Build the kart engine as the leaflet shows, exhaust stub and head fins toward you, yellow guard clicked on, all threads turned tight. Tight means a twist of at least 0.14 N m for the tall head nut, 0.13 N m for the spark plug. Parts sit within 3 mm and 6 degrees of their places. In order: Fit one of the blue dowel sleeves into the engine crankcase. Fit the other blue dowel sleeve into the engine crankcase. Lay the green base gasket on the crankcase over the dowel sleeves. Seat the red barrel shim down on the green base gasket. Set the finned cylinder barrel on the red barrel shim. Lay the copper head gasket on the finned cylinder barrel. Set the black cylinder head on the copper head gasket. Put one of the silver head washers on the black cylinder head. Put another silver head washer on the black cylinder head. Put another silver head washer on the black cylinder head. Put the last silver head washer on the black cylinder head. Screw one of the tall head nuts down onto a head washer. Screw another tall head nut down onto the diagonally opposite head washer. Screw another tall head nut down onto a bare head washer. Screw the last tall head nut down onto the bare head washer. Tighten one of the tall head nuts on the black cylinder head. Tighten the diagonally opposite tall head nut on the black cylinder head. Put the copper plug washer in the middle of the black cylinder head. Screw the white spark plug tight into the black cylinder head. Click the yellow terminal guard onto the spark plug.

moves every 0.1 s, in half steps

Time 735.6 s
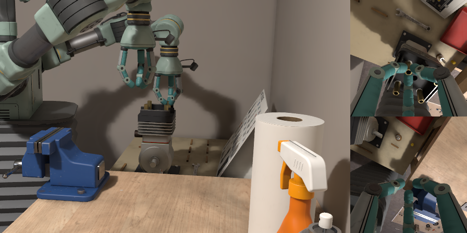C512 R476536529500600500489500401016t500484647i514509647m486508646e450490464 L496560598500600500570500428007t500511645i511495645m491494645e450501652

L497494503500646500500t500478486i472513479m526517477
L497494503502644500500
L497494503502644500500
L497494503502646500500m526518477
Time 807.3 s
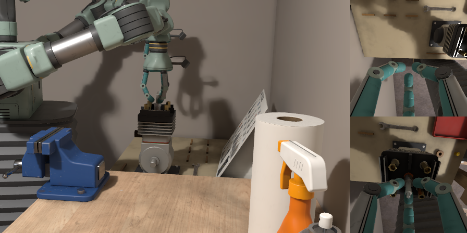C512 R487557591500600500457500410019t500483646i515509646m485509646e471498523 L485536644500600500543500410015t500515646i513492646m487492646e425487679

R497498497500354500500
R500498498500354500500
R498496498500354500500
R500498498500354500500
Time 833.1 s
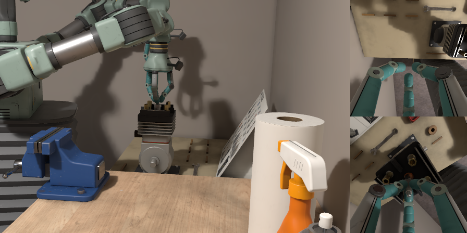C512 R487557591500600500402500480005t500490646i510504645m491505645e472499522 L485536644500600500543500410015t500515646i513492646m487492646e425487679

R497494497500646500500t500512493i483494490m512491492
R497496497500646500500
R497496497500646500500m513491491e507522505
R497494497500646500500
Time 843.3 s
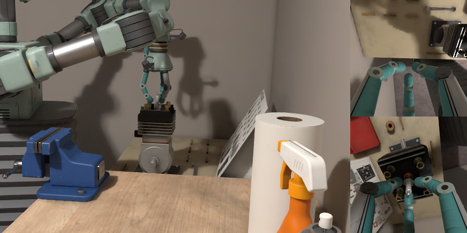C512 R487557591500600500432500573027t500478646i518510646m482511646e473502522 L485536644500600500543500410015t500515646i513492646m487492646e425487679

R498498498500354500500
R498496498500354500500
R497498497500354500500
R497498497502354500500
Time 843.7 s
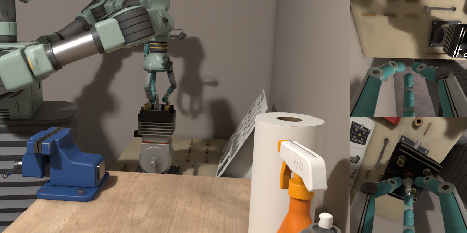C512 R487557591500600500400500504027t500478646i519511646m482511646e472500522 L485536644500600500543500410015t500515646i513492646m487492646e425487679

R497498497502376500500
R500496498502418500500
R500502498
R498512498
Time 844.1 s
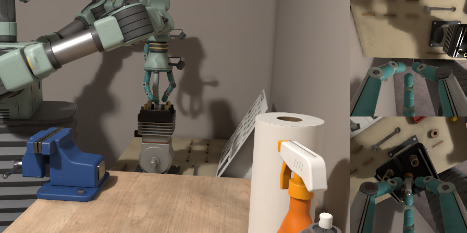C512 R487557591500600500408500460027t500478646i519511646m482511646e471498522 L485536644500600500543500410015t500515646i513492646m487492646e425487679

R497522497
R497526497
R497522497
R497514497
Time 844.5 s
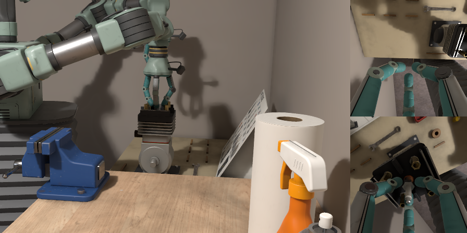C512 R487561591500600500409500459027t500478646i519511646m482511646e472501522 L485536644500600500543500410015t500515646i513492646m487492646e425487679

hold
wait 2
Rm499500500
Rt500504500i497498500m503498500
Ri496498500m504497500
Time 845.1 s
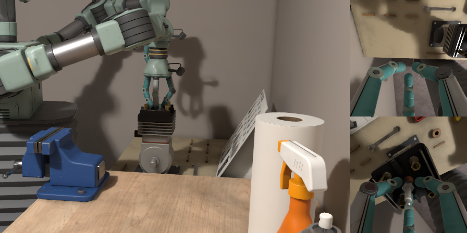C512 R487562591500600500409500459026t500479646i518511646m482511647e472501522 L485536644500600500543500410015t500515646i513492646m487492646e425487679

Rt500504500i496498500
Rt500504500i496498500m504497500
Rt500499500i496498500m504497500
Rt500499500i496497500m500500499
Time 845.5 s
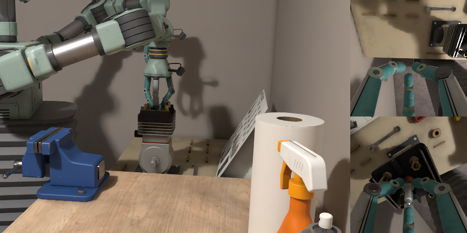C512 R487562591500600500409500459019t500481647i514508647m485508647e472501522 L485536644500600500543500410015t500515646i513492646m487492646e425487679

Rt500511495i488493493m513492492
Rt500523489i475486482m526485482
Rt500523487i473485479m528484480
Rt500520489i476486483m525486483
hold
R498496498
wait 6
R498496498500514500500
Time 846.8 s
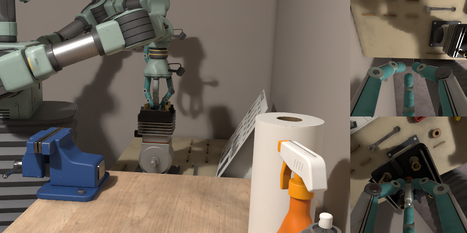C512 R487562591500600500409500459014t500484646i513507646m487508646e472501522 L485536644500600500543500410015t500515646i513492646m487492646e425487679

R498496498500528500500
R498496498500540500500
R498496498500544500500
R498496498500546500500
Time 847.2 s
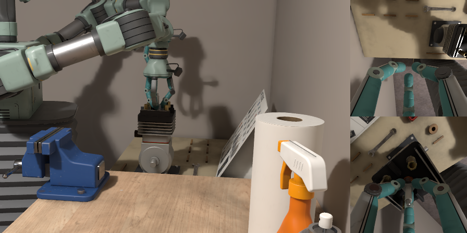C512 R487562591500600500403500475014t500484646i513507646m488509646e473502522 L485536644500600500543500410015t500515646i513492646m487492646e425487679

R500496498500546500500t500522487i472486479m526483479
R500496498500546500500t500525484i468485475m528480476
R499496496500548500500t500527482i465484471m529477473
R497496497498548498500t500527483e504510507
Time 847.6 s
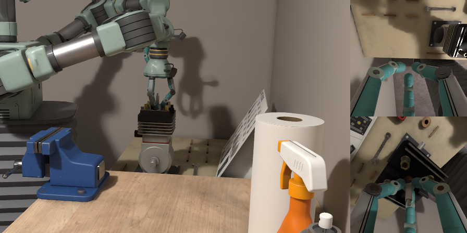C512 R487562591499600501400499499014t500485646i514506646m489510646e473503522 L485536644500600500543500410015t500515646i513492646m487492646e425487679

R497496497498548498500
R498494498498546498500t500522488i471487479m525481480
R497494497500546500500t500519490i474489483m522483484
R498494498500546500500m522483483
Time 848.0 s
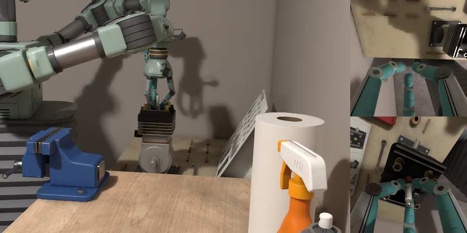C512 R487562591500600500403500524014t500484646i514507646m488509646e473504522 L485536644500600500543500410015t500515646i513492646m487492646e425487679

R497496497500544500500t500522487i471487479m525481480
R498496498500534498500t500525485i468486475m528479476
Rt500527482i465486472m530477472
R497496497
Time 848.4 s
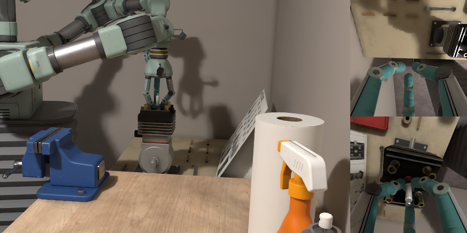C512 R487562591500600500409500542014t500484646i514505646m489509646e473504522 L485536644500600500543500410015t500515646i513492646m487492646e425487679

Ri464487472m529477473
Rt501527483m529476473
hold
Rt500514493i480492489m516487489
Rt500500499i500499500m501500500
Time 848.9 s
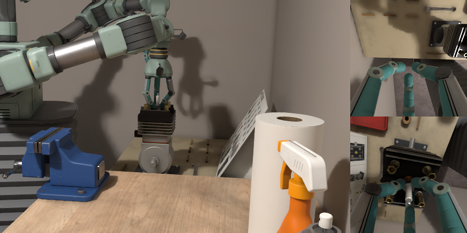C512 R487562591500600499410500543015t500484646i515506647m489510646e473504522 L485536644500600500543500410015t500515646i513492646m487492646e425487679

Rt500499500i501501500m499501500
Rt500498500i502501500m498501500
Rt500497499i503502499m497501499
Rt500495499i505504499m495502499
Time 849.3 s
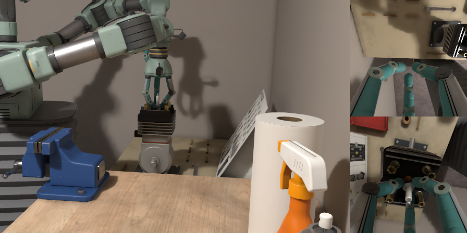C512 R487561591500600500410500544020t500481646i516506646m486512646e473504522 L485536644500600500543500410015t500515646i513492646m487492646e425487679

Rt500496500i506505499m494501500
Rt500498501i506506501m495500501
R497494497i506507502
R497484497i506507502
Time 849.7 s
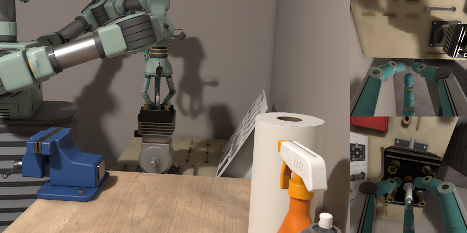C512 R488561591500600500410500544028t500477646i518510645m481512647e473504522 L485536644500600500543500410015t500515646i513492646m487492646e425487679

R497474497i506506502
R496466499
R498468498i501500501
Ri498498500
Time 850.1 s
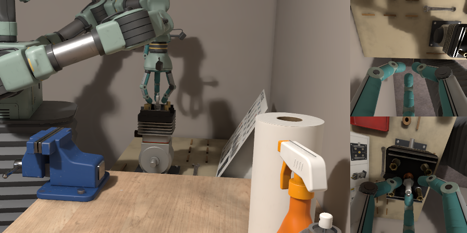C512 R487557591500600500410500544032t500478646i523514647m480512647e472501522 L485536644500600500543500410015t500515646i513492646m487492646e425487679

Ri497497499
hold
hold
Ri499499500
hold
hold
R497498497
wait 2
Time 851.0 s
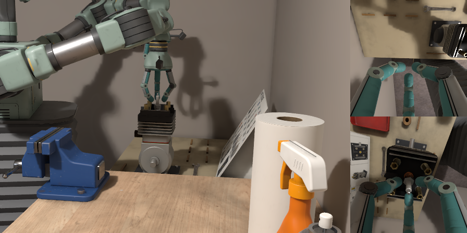C512 R487556591500600500410500544030t500477646i520512646m480512647e472500522 L485536644500600500543500410015t500515646i513492646m487492646e425487679

R497480497
R497460497
R498430490500496500500
R499414476500490500500
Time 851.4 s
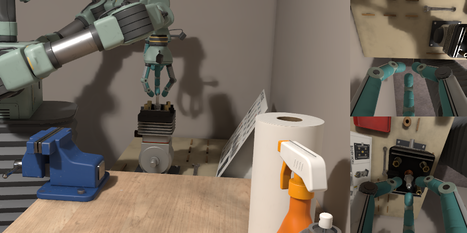C512 R487550591500600500410500543030t500478646i520512646m480512647e471498522 L485536644500600500543500410015t500515646i513492646m487492646e425487679

R501426440500472500500
R505458403500454500500
R506508378500438502500
R507552374500430502500
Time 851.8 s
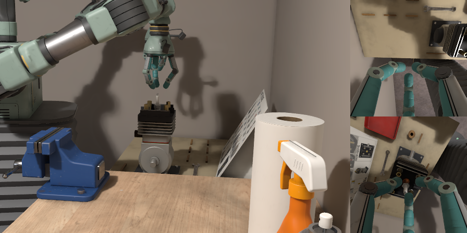C512 R488544577500600500402500521030t500478646i520512646m480512647e469492512 L485536644500600500543500410015t500515646i513492646m487492646e425487679

R507584382498428502500
R505604394498428502500
R504614405497428503500
R503620409497430503500
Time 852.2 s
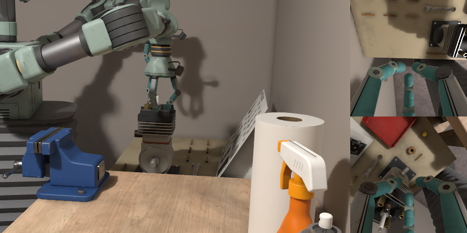C512 R490560560499600499402499482030t500478646i520512646m480512647e470500495 L485536644500600500543500410015t500515646i513492646m487492646e425487679

R503622413497430503500
R503624413496432501500
R504624415496432501500
R502624416496432501500
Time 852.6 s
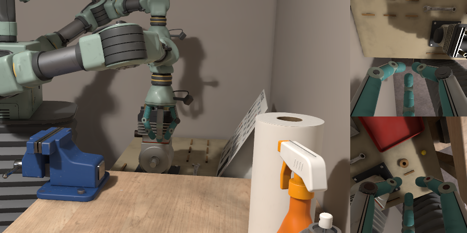C512 R491580547499600496415497448030t500478646i520511646m480512647e470510484 L485536644500600500543500410015t500515646i513492646m487492646e425487679

R502624416498432500500
R502622418498432500500
R502618424498436500500
R502610436498442498500
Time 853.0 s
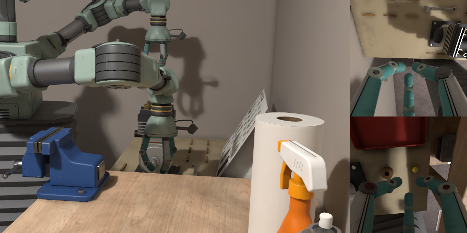C512 R492599535500600495439496421030t500478646i520511646m480512647e468520475 L485536644500600500543500410015t500515646i513492646m487492646e425487679

R500592453498452498500
R500570471498462498500
R499542486
R497520495500488500500
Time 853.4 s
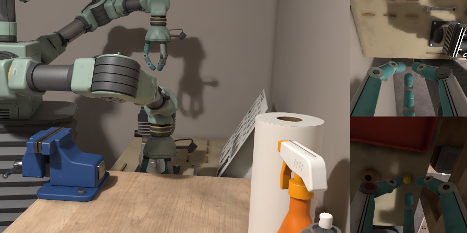C512 R492611530501600494456495411030t500478646i520511646m480512647e468527472 L485536644500600500543500410015t500515646i513492646m487492646e425487679

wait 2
R498498500
hold
R498504500
R497516503
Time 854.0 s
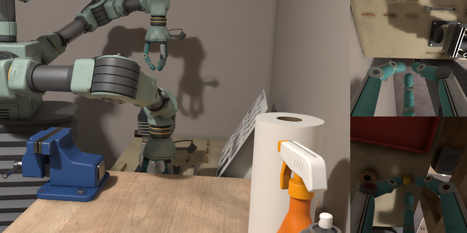C512 R492611530501600495457496410030t500478646i520511646m480512647e467527471 L485536644500600500543500410015t500515646i513492646m487492646e425487679

R497528503
R497536503
R498534500
R498528500
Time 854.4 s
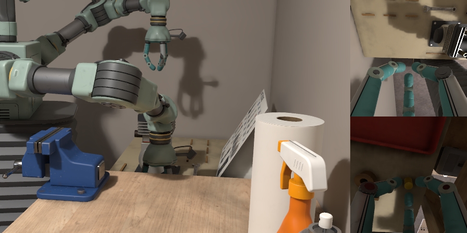C512 R492616530501600495457496410030t500478646i520511646m480512647e468530472 L485536644500600500543500410015t500515646i513492646m487492646e425487679

R498518498
hold
hold
hold
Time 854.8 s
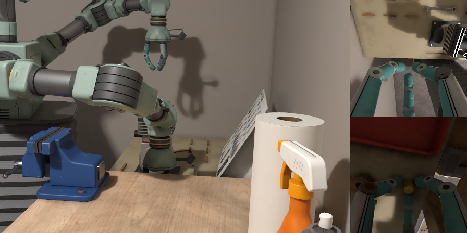C512 R492619530501600494457496410030t500478646i520511646m480512647e468532473 L485536644500600500543500410015t500515646i513492646m487492646e425487679

hold
hold
R498498500
R498498502
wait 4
Rt500508500i493496500m507495500
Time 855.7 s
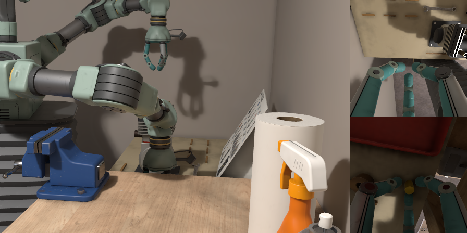C512 R492619530501600495457496410030t500478646i520511646m480512647e468532473 L485536644500600500543500410015t500515646i513492646m487492646e425487679

Rt500503499i496498498m504497498
Rt500512495i485491492m516490492
Rt500504500i497498500m504498500
Rt500499502i505503503m496502502
